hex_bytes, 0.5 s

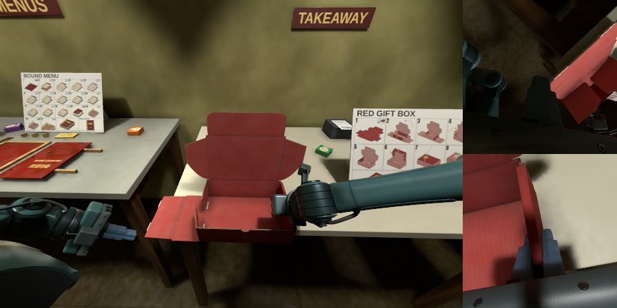R 158 415 328, 2 82 57, 100 0 -3, 9. L -275 443 263, 72 66 20, 48 -69 55, 0. Base. Head 17 34. Camera 454, 0 56 83, 100 0 0

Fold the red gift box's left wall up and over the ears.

800800800800800800F5D7EB8057F6800800800FFF800800800800800
